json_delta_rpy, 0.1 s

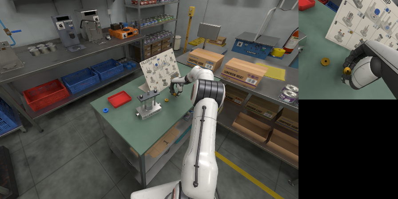R 792 -255 45, 1 2 -100, 94 34 1, 22, tips 21 44 176, 34 86 177, 8 89 178, -15 60 80, -31 59 72. Base. Head -13 42. Camera 24 136 744, 72 -16 -67, -22 -98 0

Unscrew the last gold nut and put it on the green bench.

{"arm": {"position": {"x": 0.4, "y": 0.0, "z": -5.3}, "grip": 0.05}}
